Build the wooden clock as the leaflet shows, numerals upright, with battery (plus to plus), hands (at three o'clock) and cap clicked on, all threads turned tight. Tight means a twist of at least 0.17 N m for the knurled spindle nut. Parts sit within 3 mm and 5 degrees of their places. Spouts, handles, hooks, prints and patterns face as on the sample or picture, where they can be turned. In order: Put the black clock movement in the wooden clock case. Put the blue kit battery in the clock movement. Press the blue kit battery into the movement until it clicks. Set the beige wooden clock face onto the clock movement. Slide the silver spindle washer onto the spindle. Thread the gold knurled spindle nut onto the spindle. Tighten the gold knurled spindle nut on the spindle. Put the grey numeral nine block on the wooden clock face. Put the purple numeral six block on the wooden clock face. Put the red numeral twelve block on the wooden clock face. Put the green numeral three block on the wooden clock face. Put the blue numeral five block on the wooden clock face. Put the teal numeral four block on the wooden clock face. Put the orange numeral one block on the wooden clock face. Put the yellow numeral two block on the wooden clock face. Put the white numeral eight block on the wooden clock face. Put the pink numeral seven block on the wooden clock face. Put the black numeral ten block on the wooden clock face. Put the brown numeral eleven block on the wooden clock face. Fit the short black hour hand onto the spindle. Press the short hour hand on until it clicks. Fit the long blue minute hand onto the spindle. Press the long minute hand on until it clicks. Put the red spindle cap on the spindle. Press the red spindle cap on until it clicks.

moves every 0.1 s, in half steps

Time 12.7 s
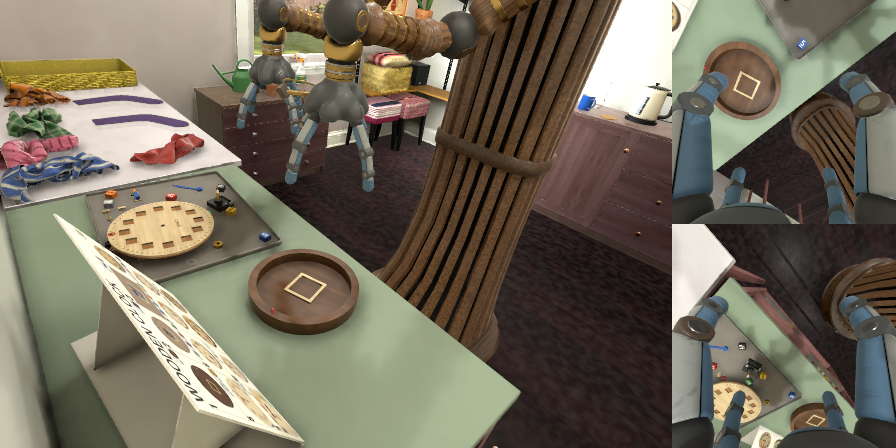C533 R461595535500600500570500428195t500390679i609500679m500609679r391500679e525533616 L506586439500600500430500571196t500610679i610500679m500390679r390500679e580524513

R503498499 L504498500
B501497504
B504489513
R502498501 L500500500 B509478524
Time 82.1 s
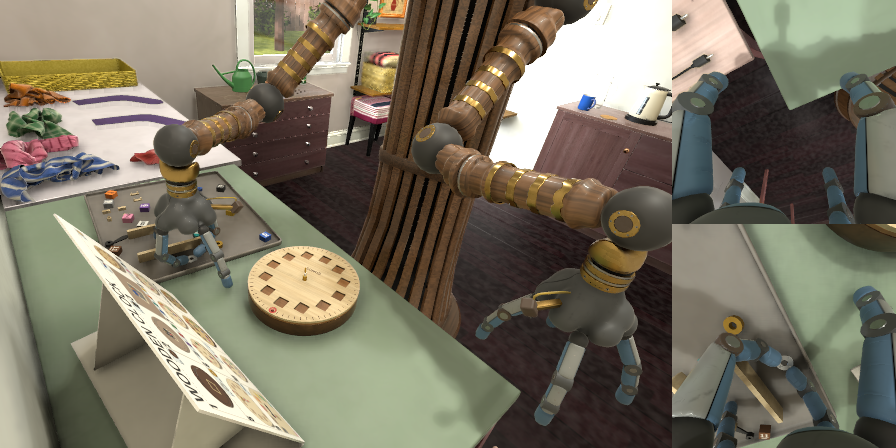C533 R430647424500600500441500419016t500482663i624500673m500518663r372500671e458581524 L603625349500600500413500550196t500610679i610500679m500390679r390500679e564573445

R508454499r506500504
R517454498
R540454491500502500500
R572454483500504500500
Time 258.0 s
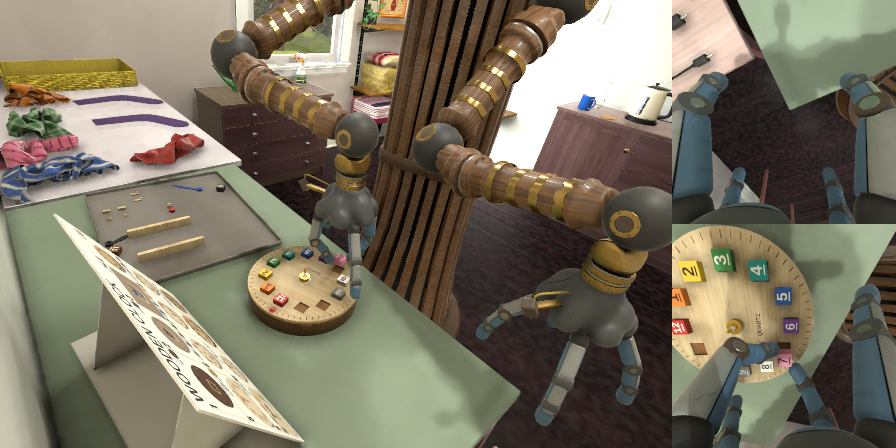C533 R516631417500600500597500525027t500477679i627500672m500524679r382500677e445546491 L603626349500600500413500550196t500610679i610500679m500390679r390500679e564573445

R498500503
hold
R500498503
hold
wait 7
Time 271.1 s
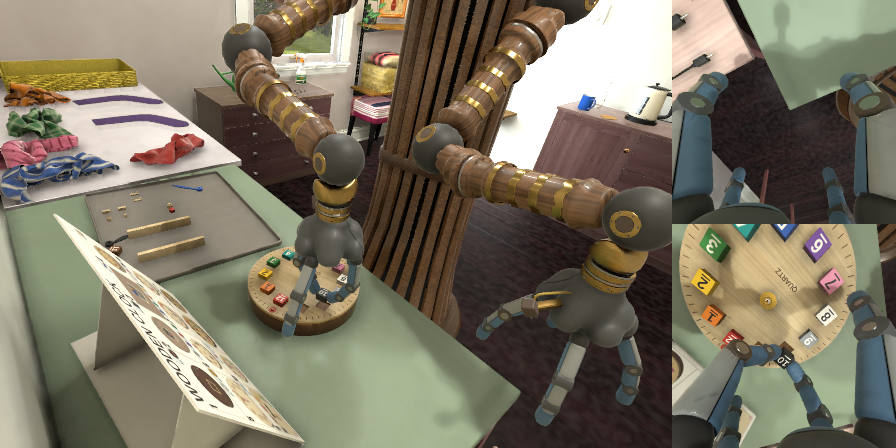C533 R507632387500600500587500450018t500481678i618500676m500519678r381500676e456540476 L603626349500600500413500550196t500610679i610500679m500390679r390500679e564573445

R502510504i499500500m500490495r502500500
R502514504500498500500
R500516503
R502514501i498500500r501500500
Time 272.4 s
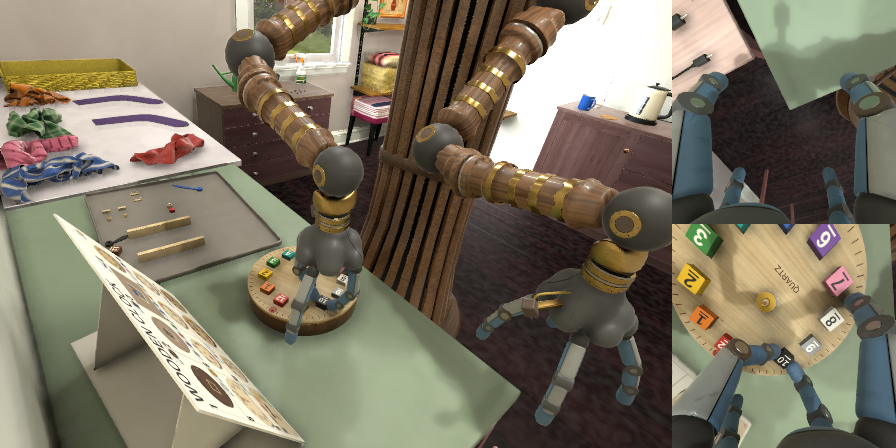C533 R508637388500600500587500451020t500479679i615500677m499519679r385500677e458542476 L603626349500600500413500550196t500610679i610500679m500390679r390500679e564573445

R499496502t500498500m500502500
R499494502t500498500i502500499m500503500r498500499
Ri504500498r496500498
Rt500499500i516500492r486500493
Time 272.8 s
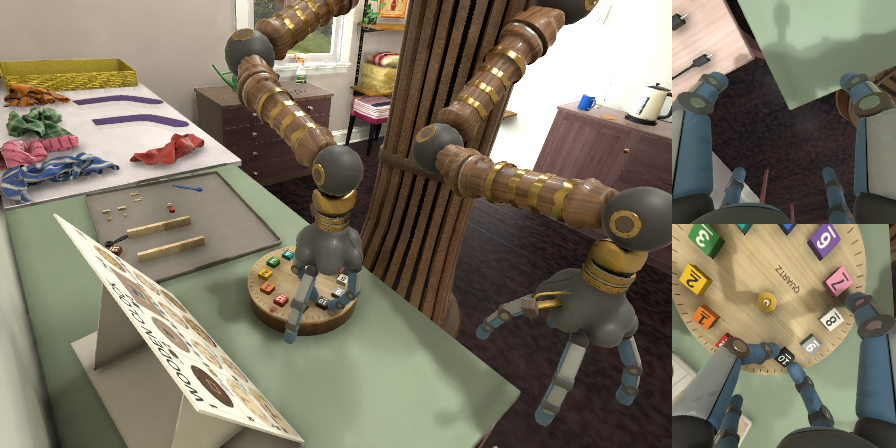C533 R508636388500600500587500451025t500477679i617500676m499522679r383500676e457542476 L603626349500600500413500550196t500610679i610500679m500390679r390500679e564573445

Rt500499500i520500489m500502500r483500491
Ri516500490r480500488
Rt500497500i515500489m501503500r483500488
R500492503t500497500m501503500r488500491
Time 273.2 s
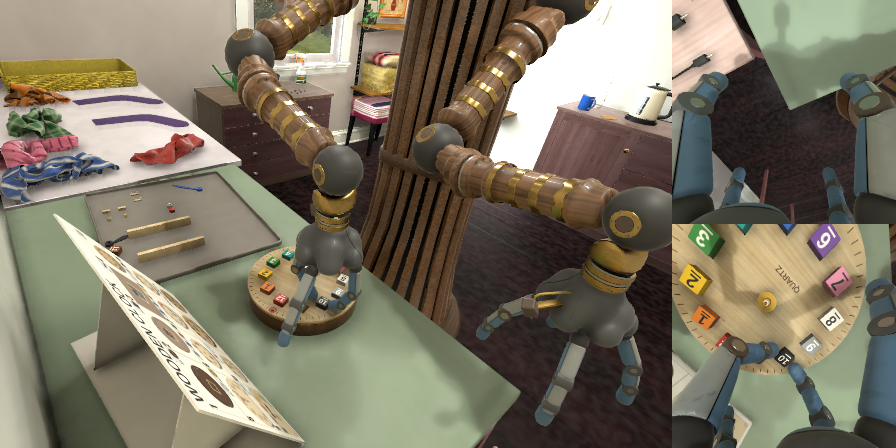C533 R508636388500600500587500451028t500476679i637500664m500524679r361500664e457542476 L603626349500600500413500550196t500610679i610500679m500390679r390500679e564573445

R496482505t500497500r493500494
R481470515500504500500i504500497
R461464528500508500500i503500498m500501500e463482525
R433472544500512500500
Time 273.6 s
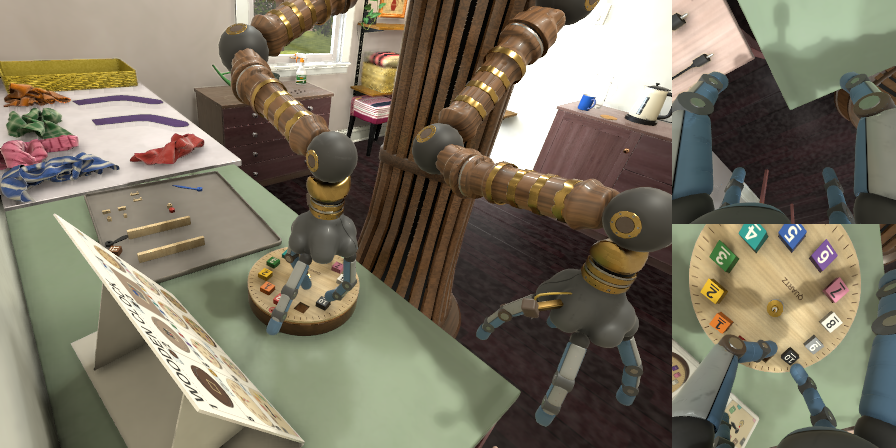C533 R503631391500600500586500449033t500473678i645500658m500527679r355500658e452539480 L603626349500600500413500550196t500610679i610500679m500390679r390500679e564573445

R409484558500516500500
R394494564500520500500e437502578
R388498562500522500500e441498579
R385498557501522498500e451500576
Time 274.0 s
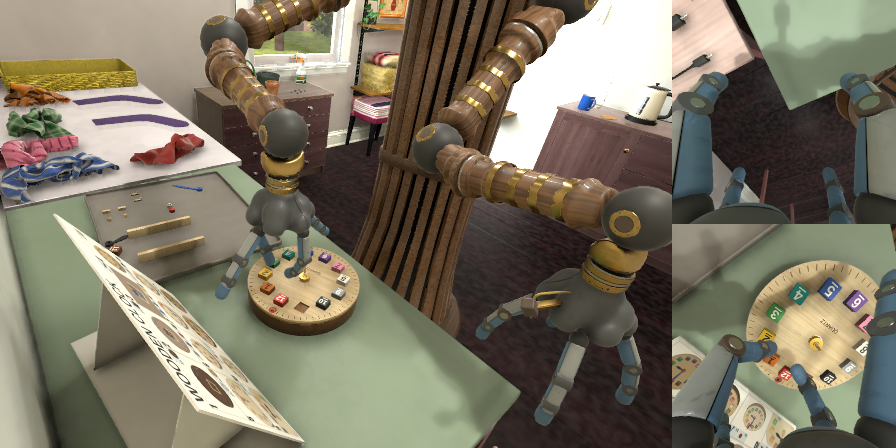C533 R480629404500600499577499437034t500473679i646500658m500527679r354500658e437539498 L603626350500600500413500550196t500610679i610500679m500390679r390500679e564573445

R384498554503522500500e459498572
R382498550502522501500e464496566
R383498546502520501500e470496561
R381498542502520501500e477494553
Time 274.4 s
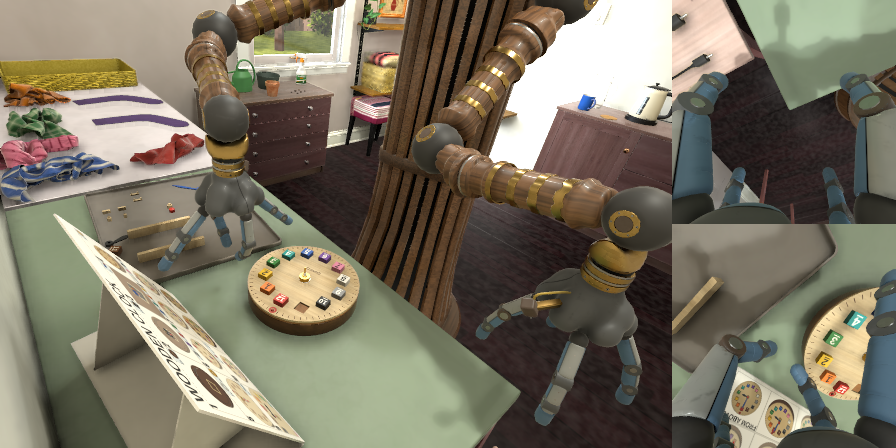C533 R454629415500600500566500425034t500473679i646500658m500527679r354500658e428539515 L603626350500600500413500550196t500610679i610500679m500390679r390500679e564573445

R380498536500522500500e480492545
R379500532500522500500e485492536
R377500528502522501500e490494523
R376504522500522503500e493492512
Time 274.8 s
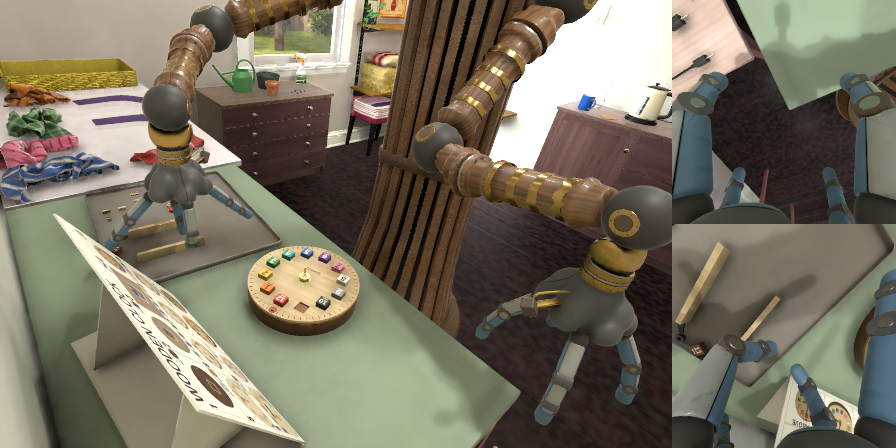C533 R426629422501600500552500415034t500473679i646500658m500527679r354500658e424537525 L603625350500600500413500550196t500610679i610500679m500390679r390500679e564573445

R376510520500522503500
R376516515499520502500
R380522511499520502500
R395524507500518503500e513500457
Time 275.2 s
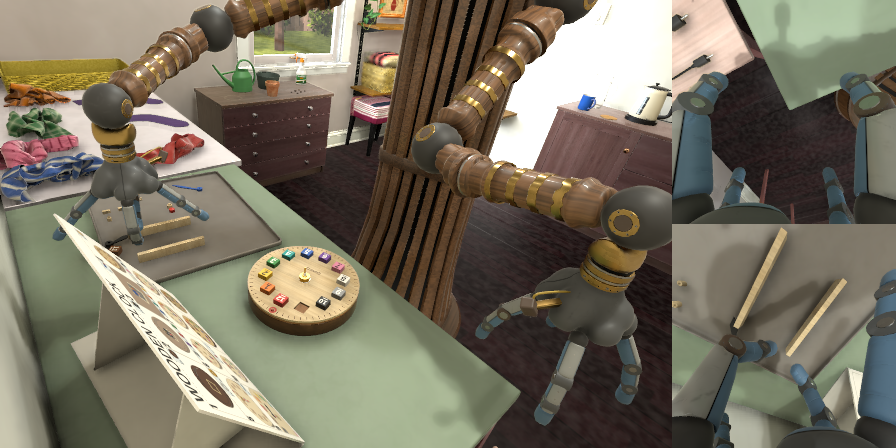C533 R397633426501600500537499407034t500473679i646500658m500527679r354500658e424537524 L603625350500600500413500550196t500610679i610500679m500390679r390500679e564573445

R418520504500514503500e514496455
R450510502499508504500
R480502500499504504500
R497498498
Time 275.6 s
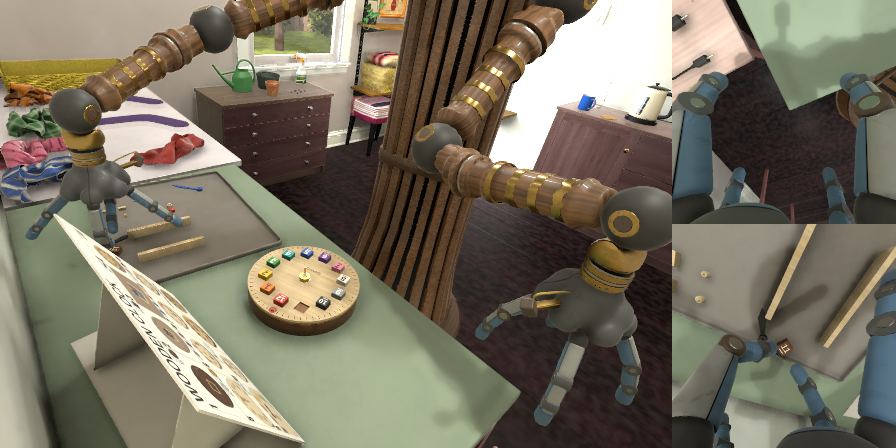C533 R384637426501600500531500405034t500473679i646500658m500527679r354500658e426536518 L603625350500600500413500550196t500610679i610500679m500390679r390500679e564573445

R503498500
R504498501
hold
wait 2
R504496501
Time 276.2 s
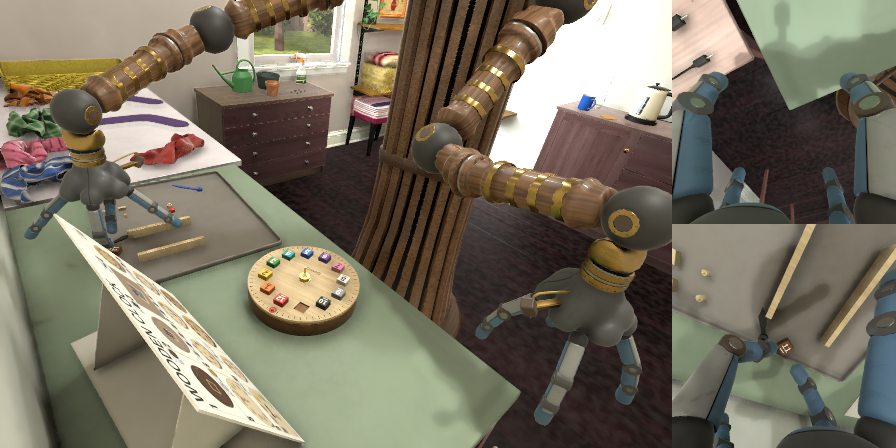C533 R384637426500600500530500405034t500473679i646500658m500527679r354500658e426536518 L603625350500600500413500550196t500610679i610500679m500390679r390500679e564573445

R507496501
hold
hold
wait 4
R503502502
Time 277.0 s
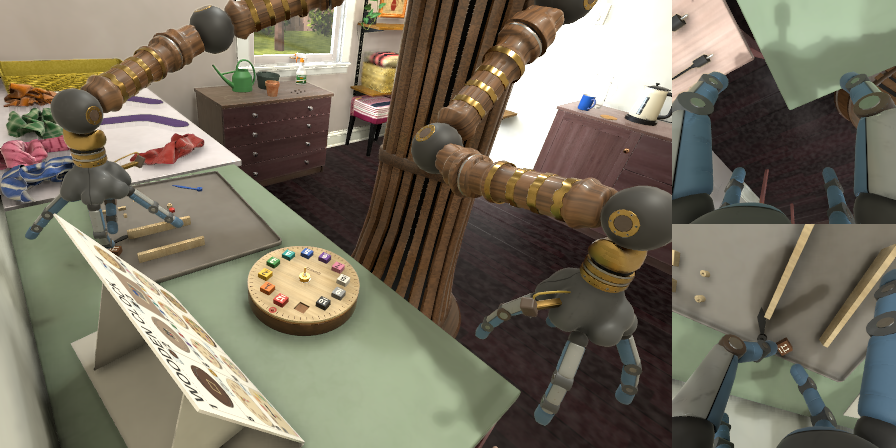C533 R384637426500600500530500405034t500473679i646500658m500527679r354500658e426536518 L603625350500600500413500550196t500610679i610500679m500390679r390500679e564573445

R504508505500498500500
R504518505
R503524502
R504524501
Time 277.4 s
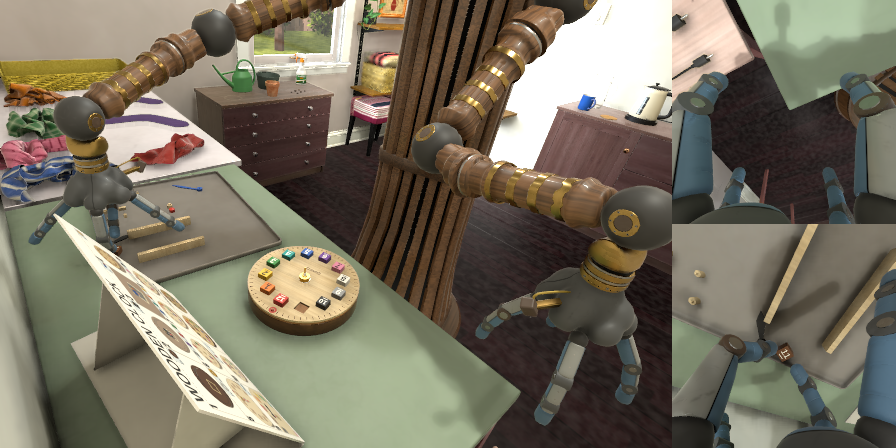C533 R385641427500600500531500405034t500473679i646500658m500527679r354500658e427539517 L603625350500600500413500550196t500610679i610500679m500390679r390500679e564573445

R502520501
R503516502
R504510501
hold
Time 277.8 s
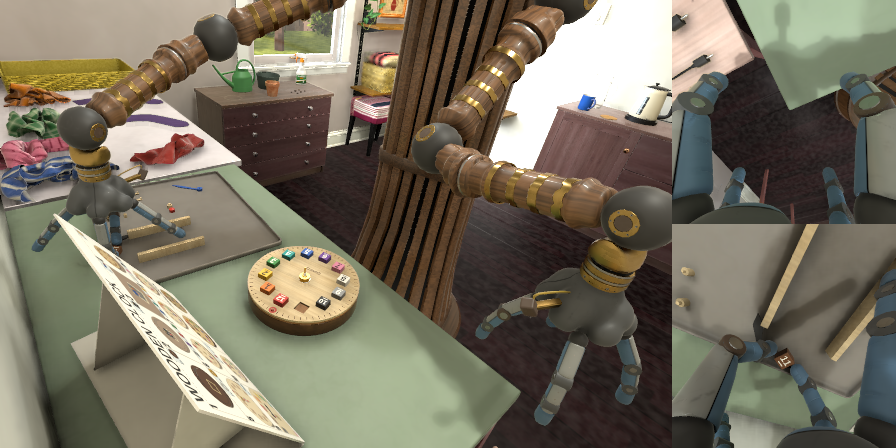C533 R385645427500600500531500405034t500473679i646500658m500527679r354500658e429541516 L603625350500600500413500550196t500610679i610500679m500390679r390500679e564573445

hold
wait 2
Rt500502500m500498500
Rt500504500m500496500
Rt500504500m500496500
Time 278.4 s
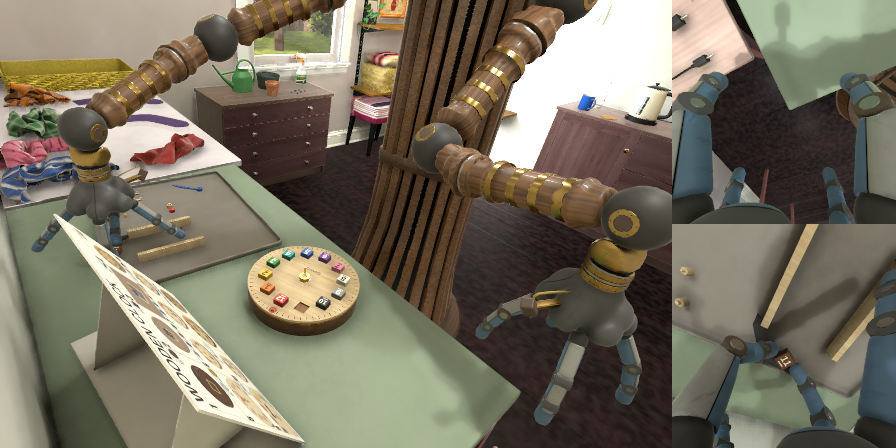C533 R385645427500600500531500405029t500476679i646500658m500525679r354500658e429541516 L603625350500600500413500550196t500610679i610500679m500390679r390500679e564573445

Rt500504500m500495500
Rt500504500m500495500
Rt500504500m500495500
Rt500504500m500495500
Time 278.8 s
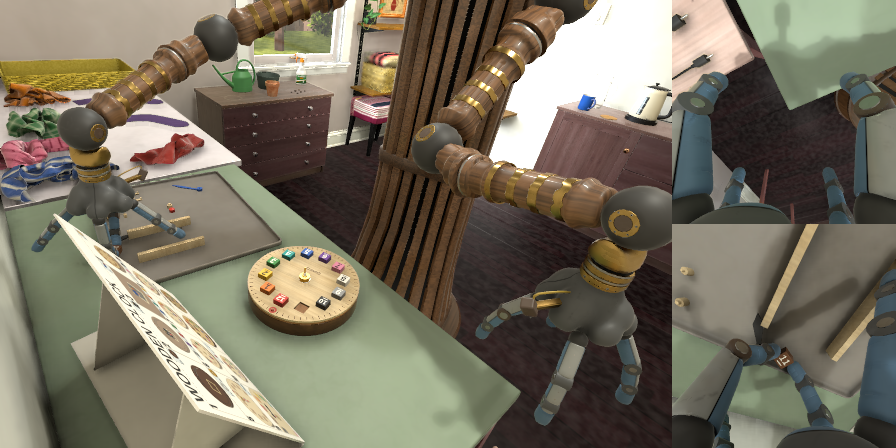C533 R385645427500600500531500405021t500480679i646500658m500521680r354500658e429541516 L603625350500600500413500550196t500610679i610500679m500390679r390500679e564573445

Rt500502499m500496498
Rt500504497i497500502m500492495r505500504
Rt500507495i493500506m500488492r508500506
Ri492500506m499489494r508500506
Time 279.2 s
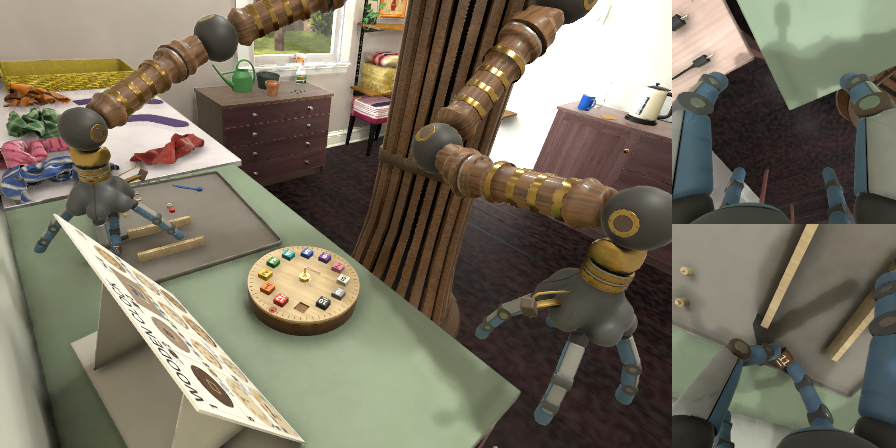C533 R385645427500600500531500405019t500480678i641500661m501518678r360500662e429541516 L603625350500600500413500550196t500610679i610500679m500390679r390500679e564573445

Rt500508496i492500506r508500506
Ri492500506r508500506
Ri492500505r508500505
Ri492500505r508500505
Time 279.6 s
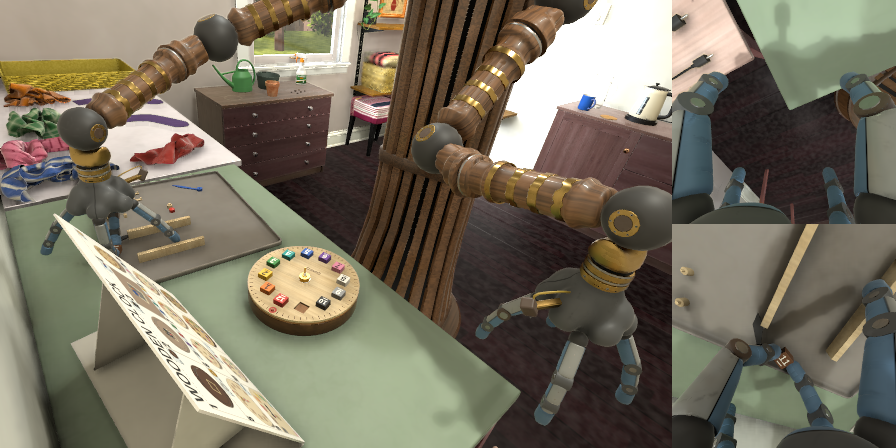C533 R385645427500600500531500405018t500480678i631500669m501519678r369500669e429541516 L603625350500600500413500550196t500610679i610500679m500390679r390500679e564573445

Ri492500505r508500505
R503490502i492500505r508500504
R506480505i491500505r508500504
R522466514500504500500i492500504r507500504e486486525
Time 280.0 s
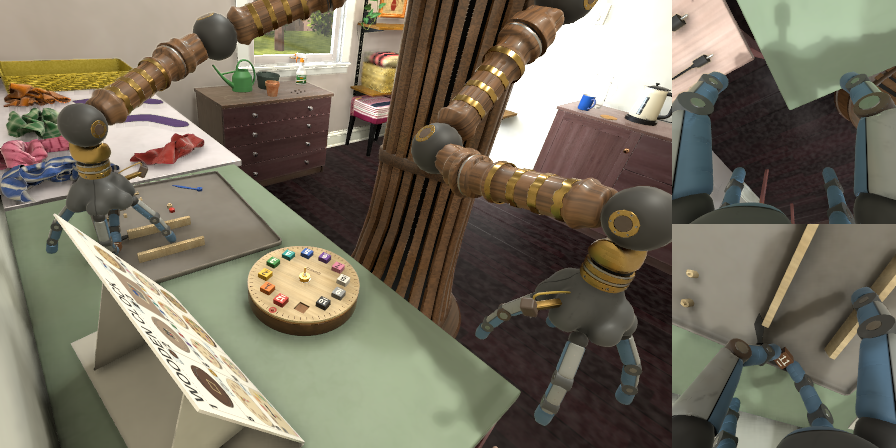C533 R385643427500600500531500405018t500480678i621500675m501519678r379500674e428540518 L603626350500600500413500550196t500610679i610500679m500390679r390500679e564573445

R540456526500510500500
R560464547500518500500i495500502r505500503
R580478560501524498500
R596490569500528497500e494520586
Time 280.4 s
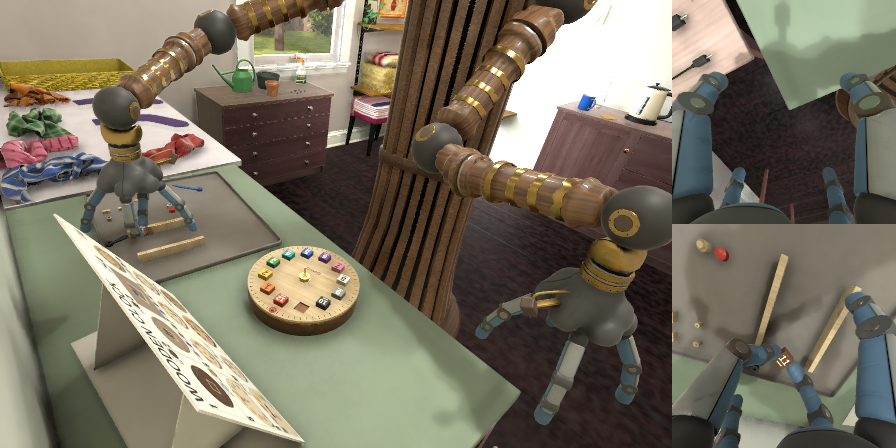C533 R400636438499600500516500401018t500480678i616500677m501519678r384500677e423540535 L603625350500600500413500550196t500610679i610500679m500390679r390500679e564573445

R607496578500530497500e500524591
R613504583501532498500e510534589
R613510583501534498500e517540582
R602516574502530497500e523540568
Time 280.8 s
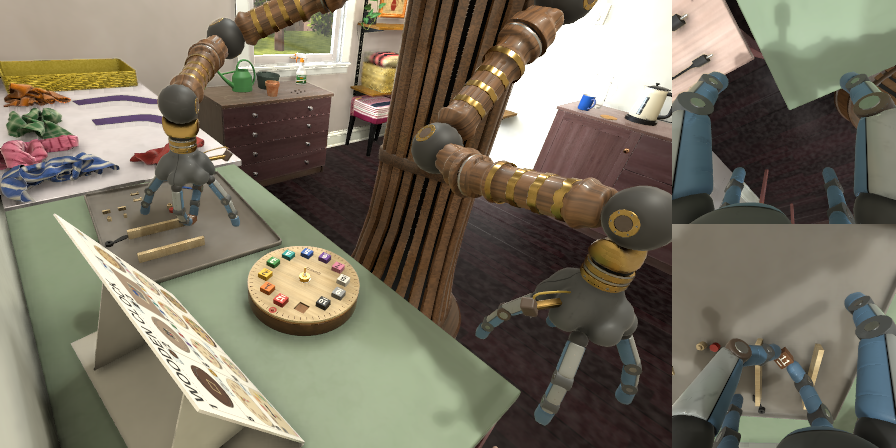C533 R423638456499600499491499400018t500480678i616500677m501519678r384500677e425547557 L603625350500600500413500550196t500610679i610500679m500390679r390500679e564573444

R588522563502524497500e527540554
R562522544502516497500e521530532
R533514523501510498500
R513506510
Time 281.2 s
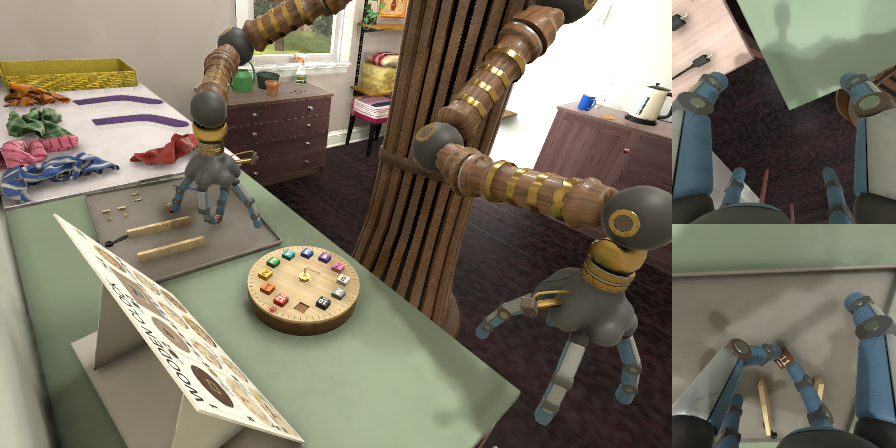C533 R434642464499600500480499402018t500480678i616500677m501519678r384500677e429553567 L603625350500600500413500550196t500610679i610500679m500390679r390500679e564573444

hold
R504498501501500498500
hold
hold
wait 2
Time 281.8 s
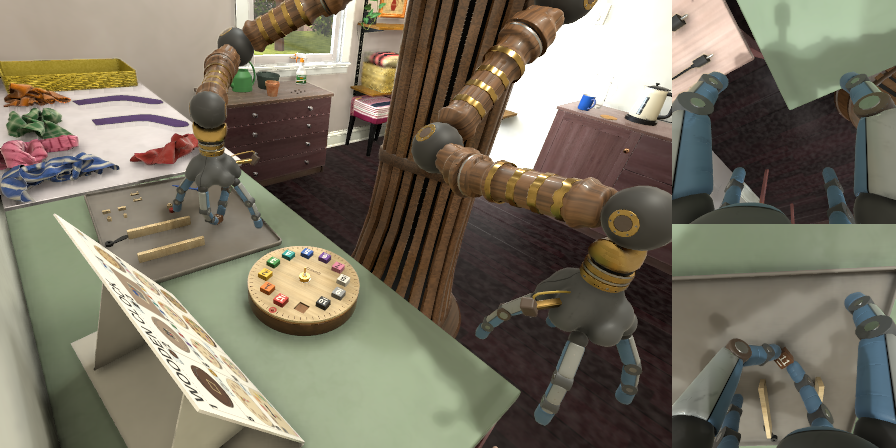C533 R435642464500600500480500402018t500480678i616500677m501519678r384500677e429553567 L603625350500600500413500550196t500610679i610500679m500390679r390500679e564573444

hold
R500500500
hold
R502498501
hold
Rt500508496m498490495
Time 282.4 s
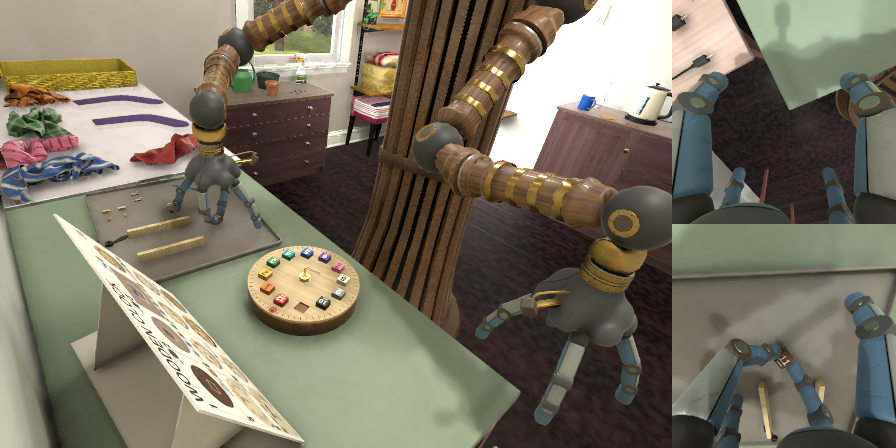C533 R434642464500600500480500402018t500480678i616500677m501519678r384500677e429553567 L603625350500600500413500550196t500610679i610500679m500390679r390500679e564573444

hold
R502502501
R503506500
R504508501
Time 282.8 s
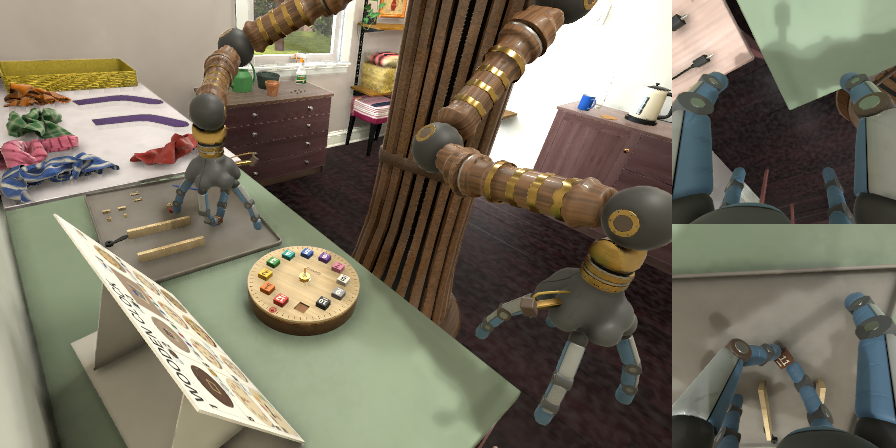C533 R434643464500600500480500402018t500481678i616500677m500519678r384500677e430554566 L603625350500600500413500550196t500610679i610500679m500390679r390500679e564573444

R504508501
R502506501
R502504501
hold
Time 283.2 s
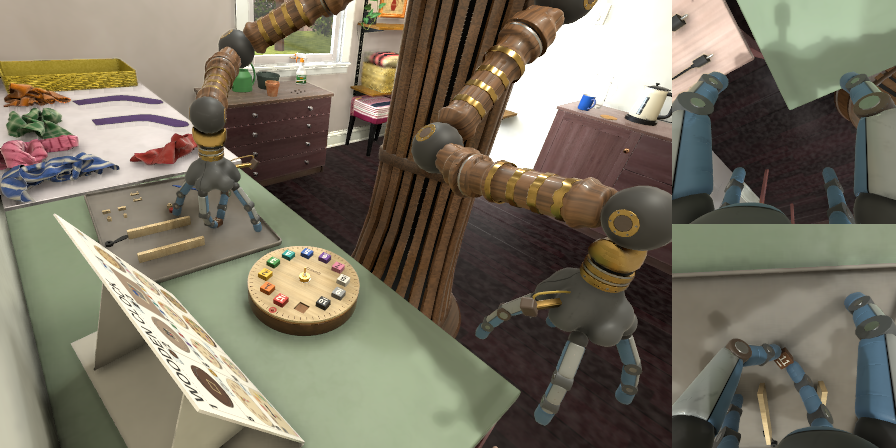C533 R434645464500600500480500402018t500481678i616500677m500519678r384500677e430555566 L603625350500600500413500550196t500610679i610500679m500390679r390500679e564573444

hold
Rm499491496
R504496501t500503498m500496498
Rt500499500m500500499
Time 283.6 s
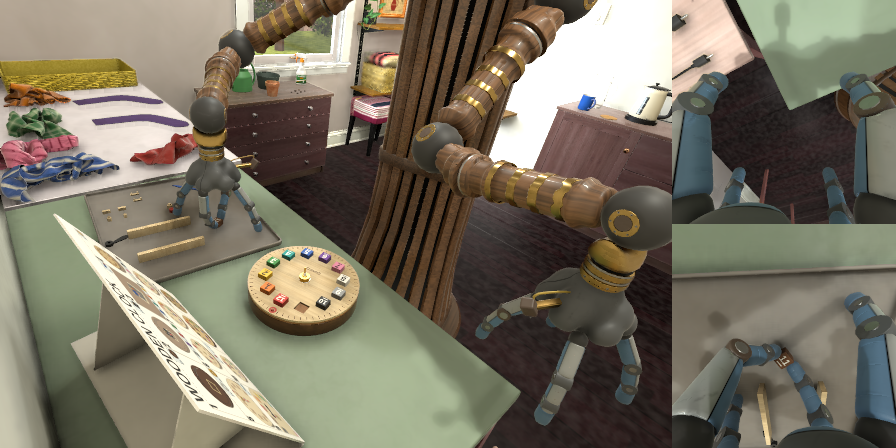C533 R434645464500600500480500402019t500480678i616500677m500520679r384500677e430555566 L603625350500600500413500550196t500610679i610500679m500390679r390500679e564573444

Rm500501500
Rt500498500m500501500
Rt500498500m500502500
Rt500496500m500504500
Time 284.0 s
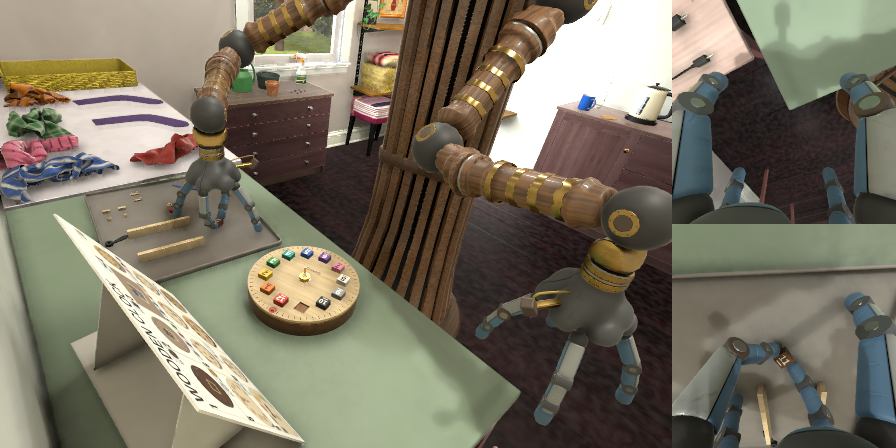C533 R434645464500600500480500402024t500478678i616500677m500521678r384500677e430555566 L603625350500600500413500550196t500610679i610500679m500390679r390500679e564573444

Rt500495500i514500493m500506500r485500492
Ri521500489r480500489
Rt500499500i522500486m500502500r477500485
R502492501i514500490r484500489
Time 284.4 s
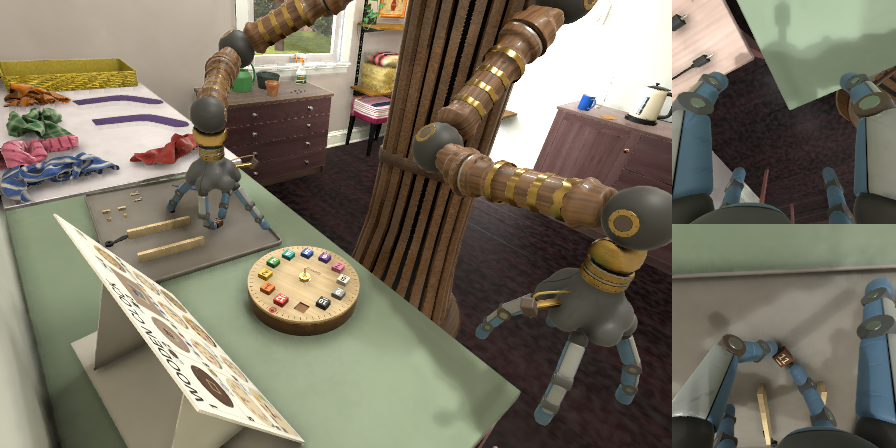C533 R434645464500600500480500402033t500474678i636500666m500526679r363500665e430555566 L603625350500600500413500550196t500610679i610500679m500390679r390500679e564573444

R502484501i505500496r489500491
R503470500500496500500i505500496r494500495
R503462500500492500500i505500496r498500498
R500468500499478502500i505500496
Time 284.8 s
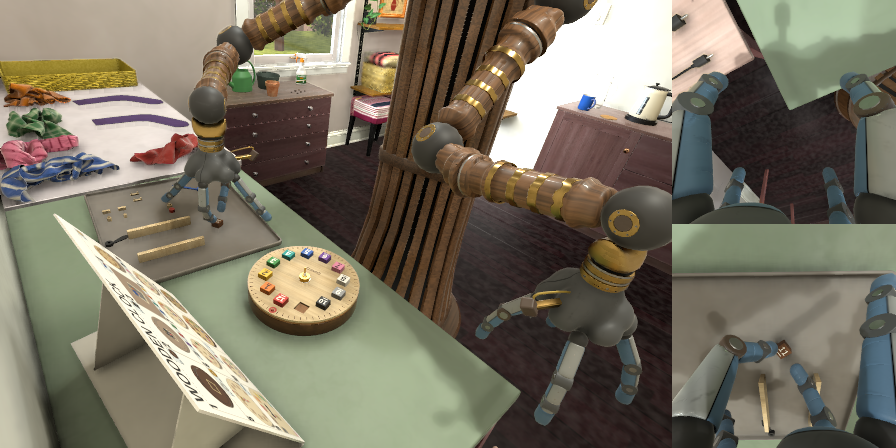C533 R434638464500600500485500401032t500474678i640500663m500526678r358500661e429552567 L603625350500600500413500550196t500610679i610500679m500390679r390500679e564573444

R502478501500462500500i505500496r495500496
R502488501500442500500i505500496e477460484
R501496498500426500500r497500497e474452482
R503498500500420500500
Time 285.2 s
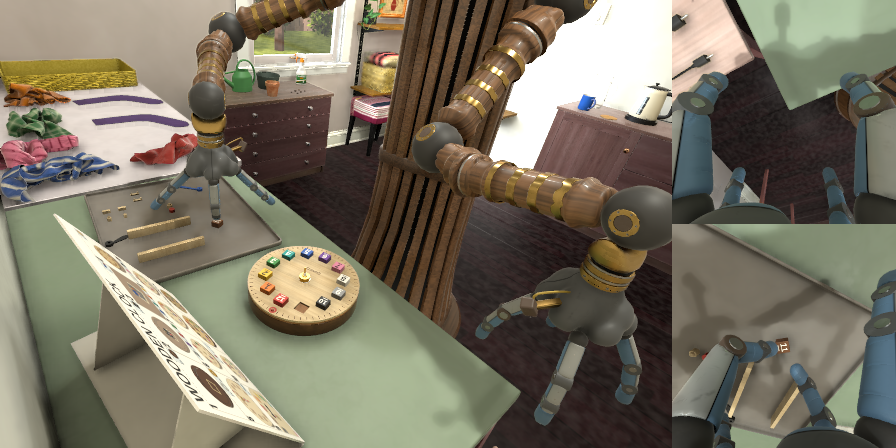C533 R434637464500600500533500406032t500474678i644500659m500526678r354500658e424544565 L603625350500600500413500550196t500610679i610500679m500390679r390500679e564573444

R502498501500418500500i502500498
R502498501500418500500
R500496500500420500500e480458480
R503498500500432500500
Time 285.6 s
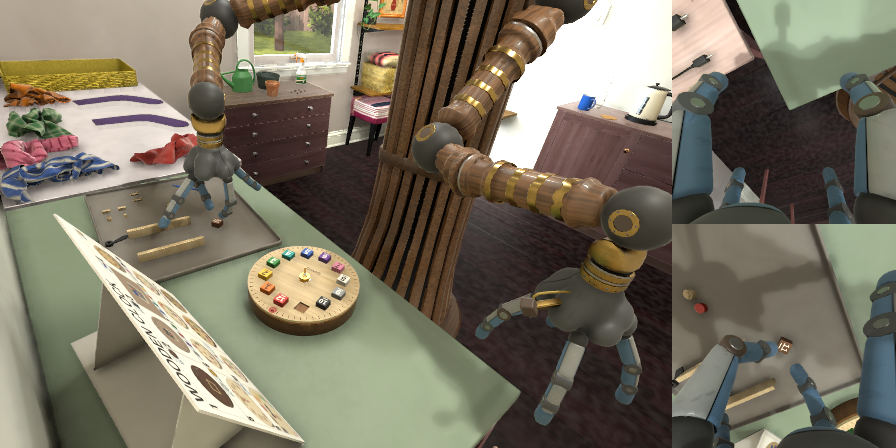C533 R434637464500600500582500443032t500474678i644500660m500526678r354500657e419534562 L603625350500600500413500550196t500610679i610500679m500390679r390500679e564573444

R503498500500448500500i503500497
R503498502500468500500
R502496501500484500500
hold
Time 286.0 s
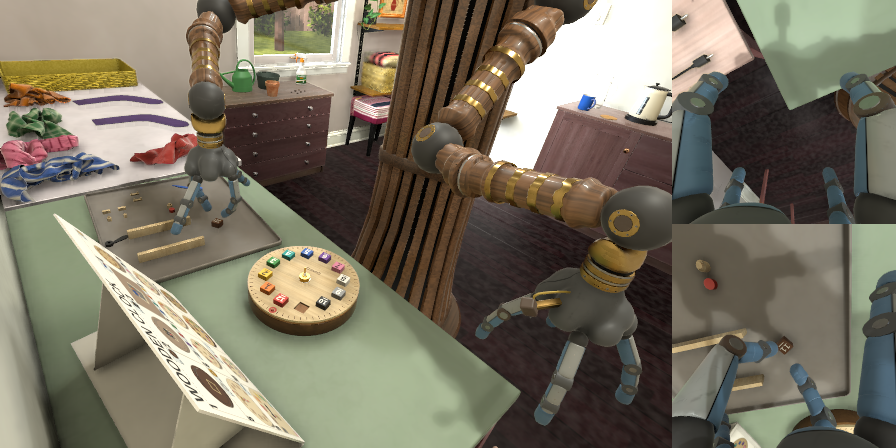C533 R434637464500600500593500463032t500474678i644500660m500526678r354500657e418531560 L603625350500600500413500550196t500610679i610500679m500390679r390500679e564573444

hold
hold
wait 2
R502502504500486500500t500499501m500501501
R501506506500472500500
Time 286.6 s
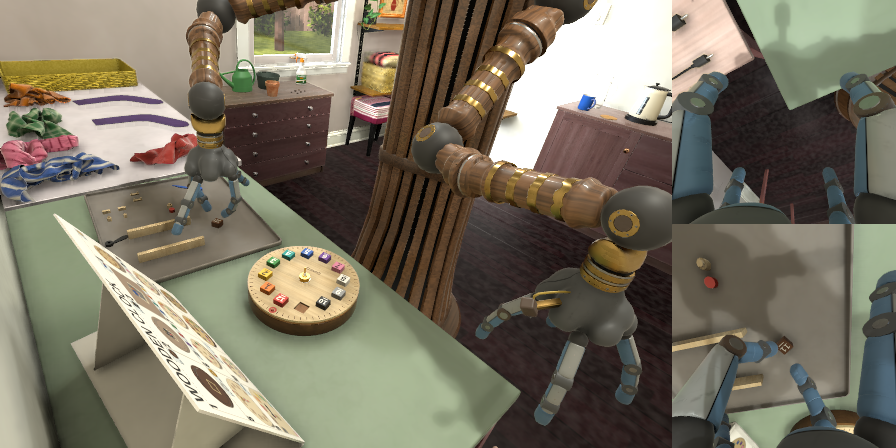C533 R434637464500600500594500467033t500474678i644500660m500526679r354500657e418530560 L603625350500600500413500550196t500610679i610500679m500390679r390500679e564573444

R501510506499468502500
R502516504499470502500e497492488
R503520502500482500500
R503520502500494500500
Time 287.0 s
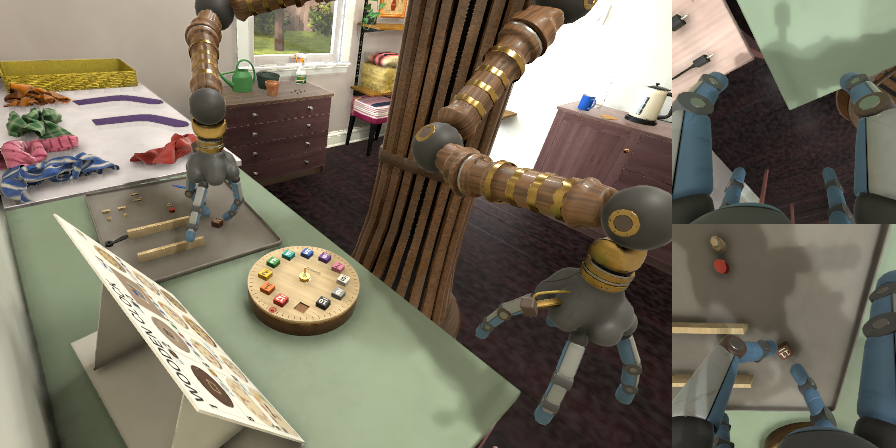C533 R434641465500600500599500487034t500473679i644500660m500527679r354500657e417529559 L603625350500600500413500550196t500610679i610500679m500390679r390500679e564573444

R503520502
R502516501
R502510501
R503506500
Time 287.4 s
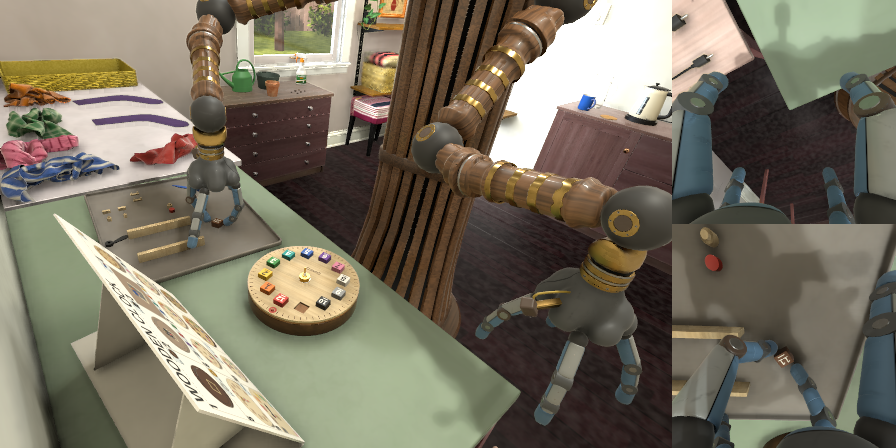C533 R434645465500600500599500487034t500473679i644500660m500527679r354500657e418531559 L603625350500600500413500550196t500610679i610500679m500390679r390500679e564573444

hold
hold
hold
Rt500506500i502500498m500494500
hold
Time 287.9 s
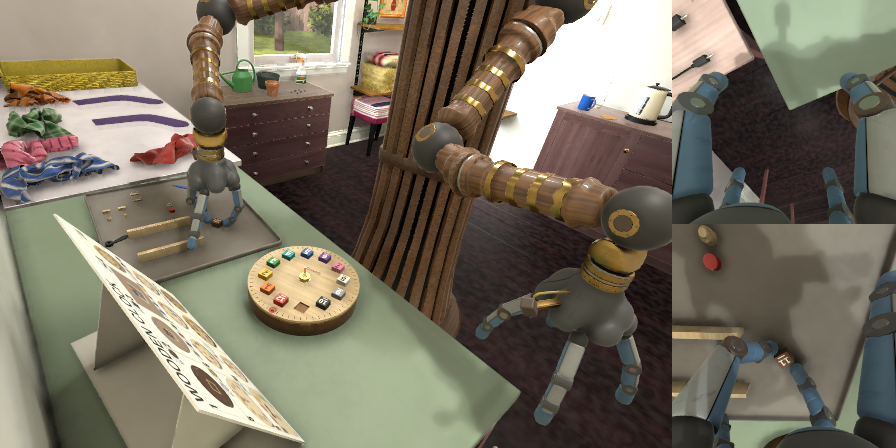C533 R434645465500600500599500487029t500476679i643500660m500525680r354500657e418532558 L603625350500600500413500550196t500610679i610500679m500390679r390500679e564573444

Rt500506499m500493499
Rt500506499m500493499
Rt500505500m500494500
Rt500501499m500497498
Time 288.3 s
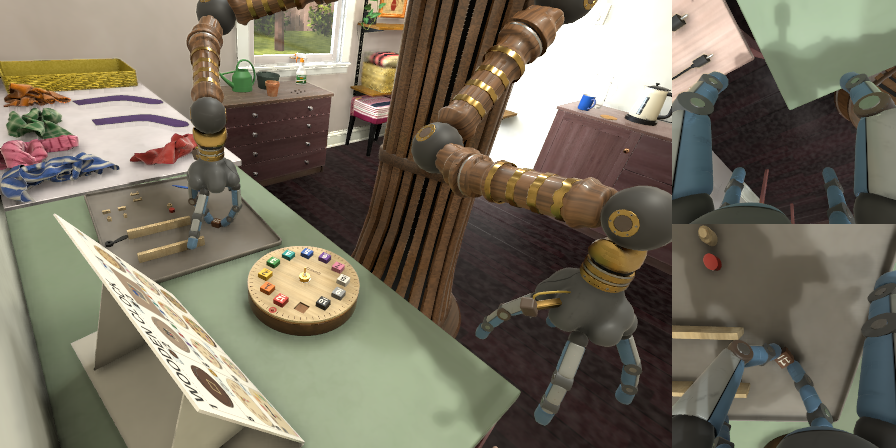C533 R434645464500600500599500487020t500481680i643500661m500520680r354500657e418532558 L603625350500600500413500550196t500610679i610500679m500390679r390500679e564573444

Rt500503497i502500499m500493495r503500503
Rt500507495i497500502m500488492r507500506
Rt500508496i493500506r507500506
Rt500508496i492500506m499490495r508500506
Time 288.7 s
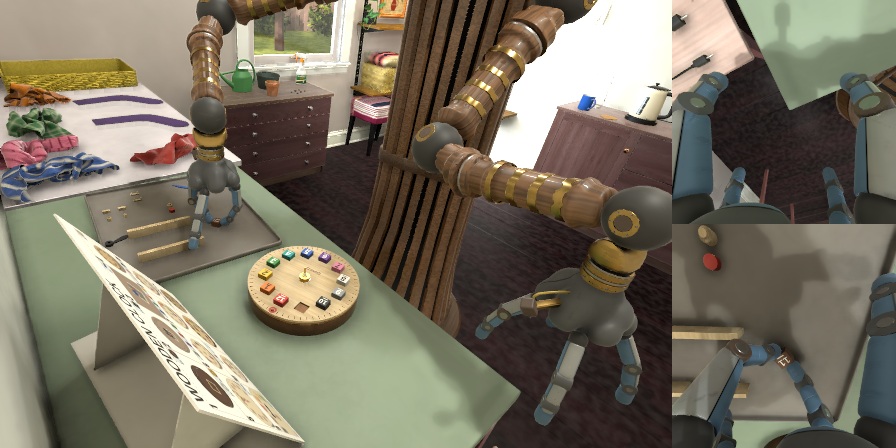C533 R434645465500600500599500487018t500480678i639500664m501519678r360500663e418532558 L603625350500600500413500550196t500610679i610500679m500390679r390500679e564573444

Ri492500506r508500506
Ri492500506r508500506
Ri492500505r508500505
R502496501i492500505r508500505
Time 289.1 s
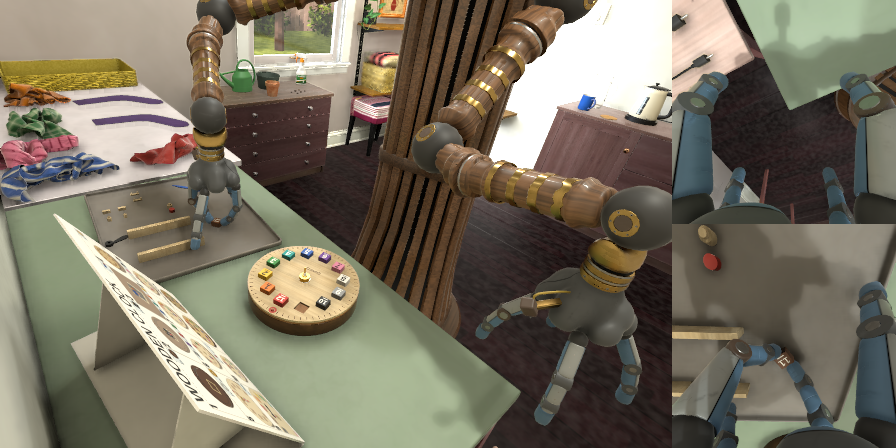C533 R434645465500600500599500487018t500481678i629500671m501519678r370500670e418532558 L603625350500600500413500550196t500610679i610500679m500390679r390500679e564573444

R502490501i496500502r508500505
R509476495500504500500i495500503r508500505
R518456484500512500500
R532440462500526500500i495500503r504500502
